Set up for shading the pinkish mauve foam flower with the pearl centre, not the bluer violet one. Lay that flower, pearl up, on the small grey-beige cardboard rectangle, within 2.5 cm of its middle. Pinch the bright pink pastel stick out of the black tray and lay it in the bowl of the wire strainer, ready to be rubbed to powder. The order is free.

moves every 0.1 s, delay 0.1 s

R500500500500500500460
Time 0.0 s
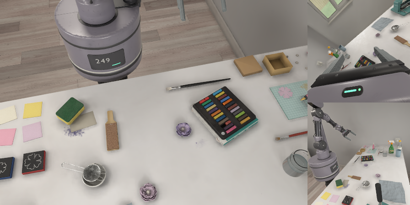C556 R530626413511553416406533508110e458542469

R502504497500499501460
R506510491500497501460
R511518484500494502500
R515526479501492503460
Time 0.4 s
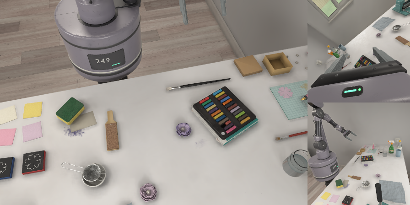C556 R532629410513553416405532505091e460543469

R518532475501491504473
R520536472501489505500
R521538470502488505500
R520539470502488505500
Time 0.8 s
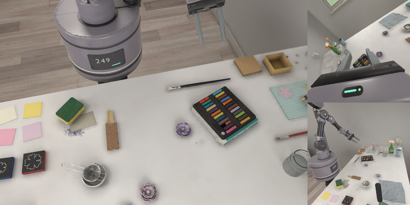C556 R540644399521555419403525493053e471547464

R520540471502488506500
R521541472502488506500
R520541472502488506500
R520541473503488506500
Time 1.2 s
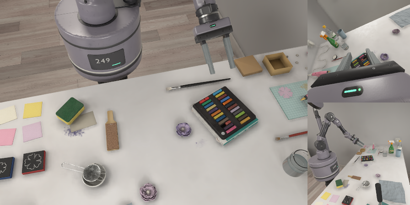C556 R548662386528560425404516477053e484555454

R519542473503488506500
R519543474503488506500
R518544475503488506500
R517545477503488506500
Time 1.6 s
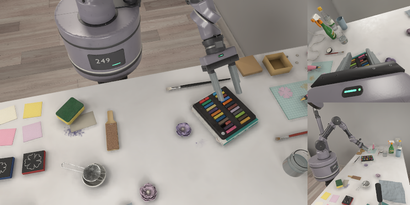C556 R557680374534566433408508462053e494567441

R515543480503489506500
R512541484503490506500
R509535489502491505500
R506526493502494503500
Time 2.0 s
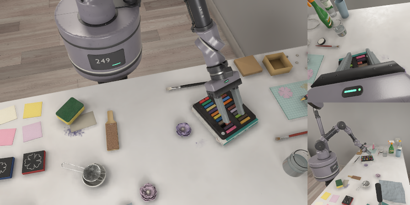C556 R562699366536573441414501449053e500581430

R504515497501496502500
R501506499
hold
hold
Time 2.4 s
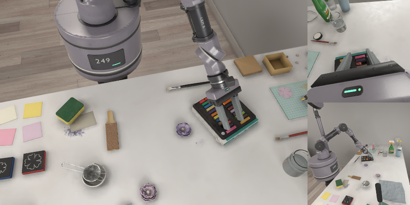C556 R563705364537574444417500444053e502587426

R501501499
R502509497
R503517496500500500497
R503518497
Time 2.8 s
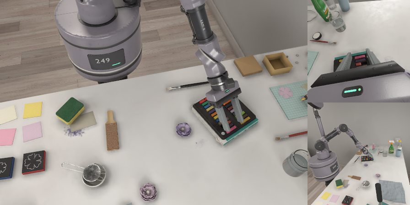C556 R564707364537574444417500444053e502589426

R502514498
R501509500
R500505500500500500497
hold
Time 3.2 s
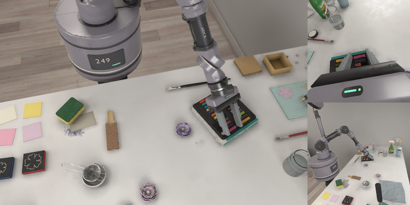C556 R565713363537574444417500444047e504594424

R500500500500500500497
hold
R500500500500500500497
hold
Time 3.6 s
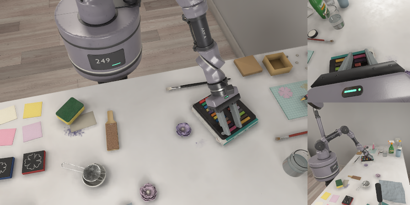C556 R565713363537574444417500445042e504595424

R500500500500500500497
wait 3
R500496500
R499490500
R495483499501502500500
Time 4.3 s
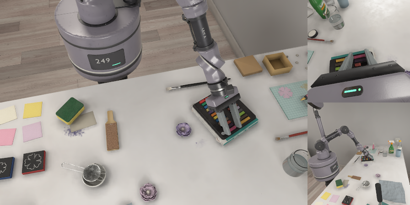C556 R565712363537574444417500445042e504594424

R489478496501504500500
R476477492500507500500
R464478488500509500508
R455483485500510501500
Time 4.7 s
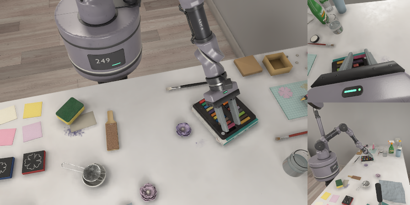C556 R559704361534574442414500449043e500586425

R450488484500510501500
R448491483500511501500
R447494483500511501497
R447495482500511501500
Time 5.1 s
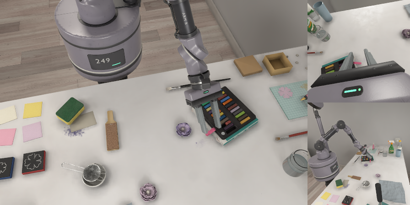C556 R539697355526575439407501462041e491577422

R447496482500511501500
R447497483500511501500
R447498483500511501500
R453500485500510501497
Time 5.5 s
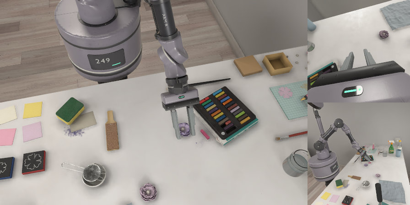C556 R516695347516575436403501477038e482572418

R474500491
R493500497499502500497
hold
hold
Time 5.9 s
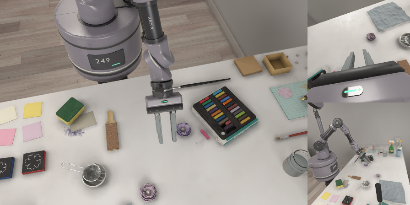C556 R504695343510575434401501486032e477571415

R507501504500498500491
R515502509501496500500
R523504513501494500500
R530505516501493500500
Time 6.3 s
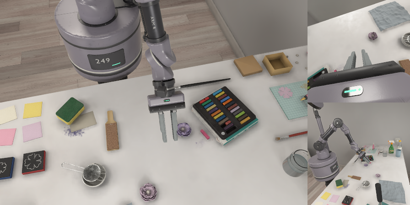C556 R508696346512575435402501482023e480572416

R536507520501491500500
R540509522501490500500
R541511521501489501500
R540513520502489501500
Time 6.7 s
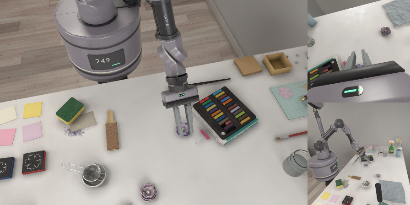C556 R522699354519576438404500471023e486574419

R535517518502490500500
R530519514501491500500
R520519508501493500500
R511517503501495499500
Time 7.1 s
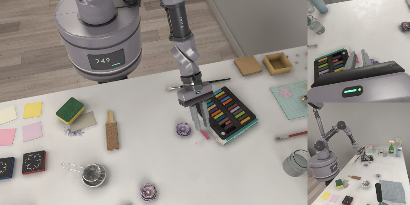C556 R538707362527577443410499456023e495582421

R504510500
R501503500
hold
hold
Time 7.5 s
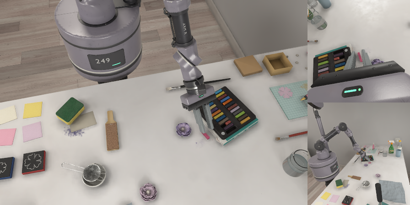C556 R540710362530578444411500453023e495584420

R501509498
R503517497500500500497
R503518497
R501514499
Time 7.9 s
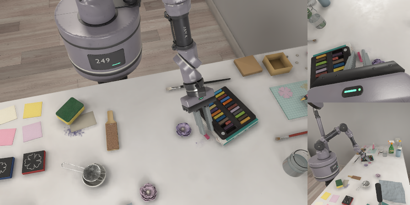C556 R541715361529578444412500453023e497589419

R500509499
R500505499500500500497
R500502500
R500500501500500500497
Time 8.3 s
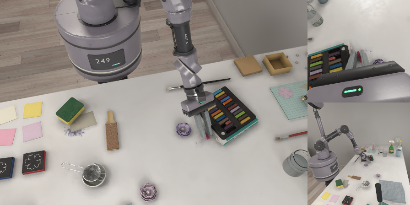C556 R541719361530578444411500453017e498592418

hold
R500500500500500500497
hold
R500500500500500500497
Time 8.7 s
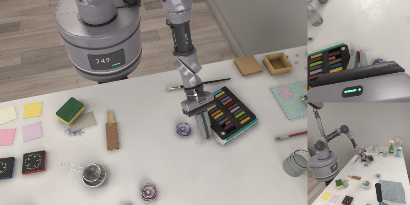C556 R541719361530578444411500453011e498592418

hold
hold
hold
hold
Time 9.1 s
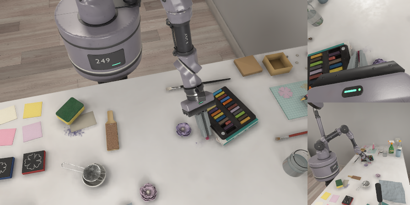C556 R541719361530578444411500453009e498592418

hold
R500496500
R499490500
R496481499500502500500
R492475496500505500500
R480472492500507500500
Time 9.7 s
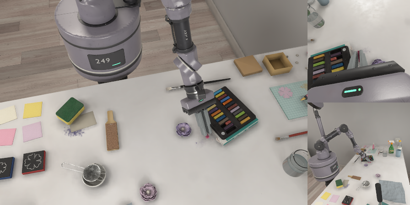C556 R540714361529577444411500454009e497588419

R467473487500509500500
R458477484500510500496
R452483482499511501500
R449488480499512501500
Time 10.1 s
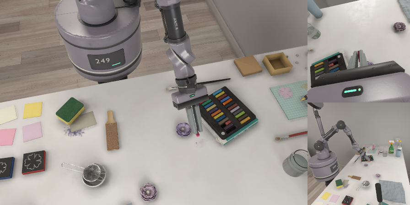C556 R528702356523577441406501466009e488577419

R447491479499512501508
R446493480500512501500
R447495481500511500500
R447497480499511500500
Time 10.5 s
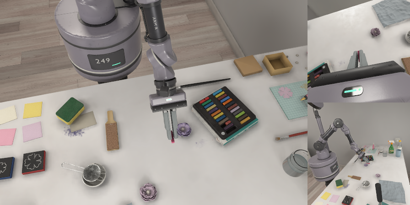C556 R505698347512577438402501482008e478572415

R447499480499512501500
R447499480499512501500
R447500480499512501500
R446502480499512501500
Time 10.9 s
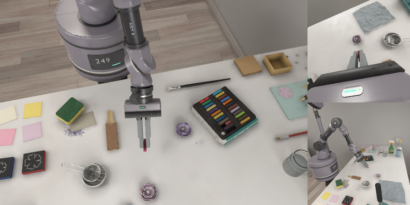C556 R479697338500577436400501500009e465571408

R447504480499512501500
R447505480499511501500
R448506481499511501500
R453509482499511501500
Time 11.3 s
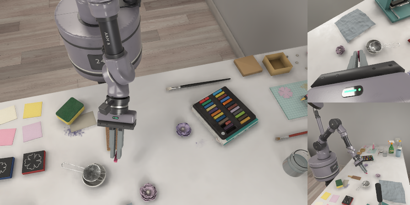C556 R459698331491576436401500515009e457573404

R459512484499509501500
R471513488499507500500
R482513493500506500500
R492509497
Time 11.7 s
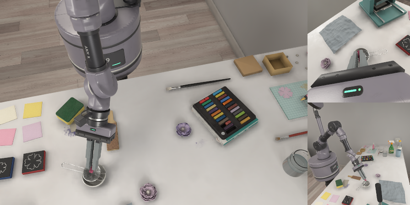C556 R442703324482576437404501528009e449578398

hold
R499501500
hold
R500502500
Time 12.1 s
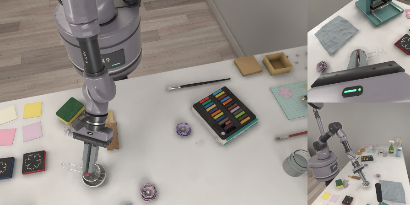C556 R440705323480576438405500530009e448580396

R500508500
R500515499
R500516498
R500512499499500500512
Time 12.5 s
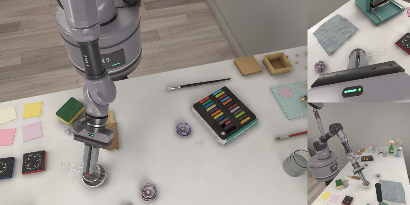C556 R440709323480576438405500530009e449583395

R500508501
R501504500
hold
R500501500
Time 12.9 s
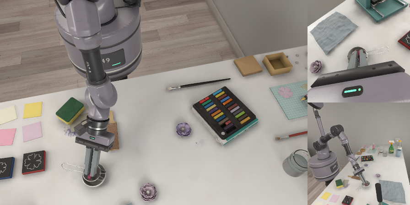C556 R440712323480575437405500531009e449586393

hold
R500500500
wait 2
R500495500
R501490500
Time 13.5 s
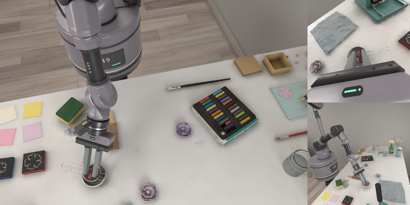C556 R440713323480575437405500530021e449586393

R505483499500498500500
R512478497500495500540
R527479494500492500540
R541484490500491500540
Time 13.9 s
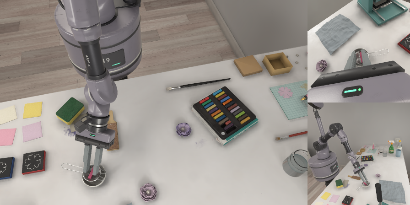C556 R444704322483575436403500526021e451579397

R549489487500490500540
R552494487500489500540
R554499487499489500500
R554504486499489499500
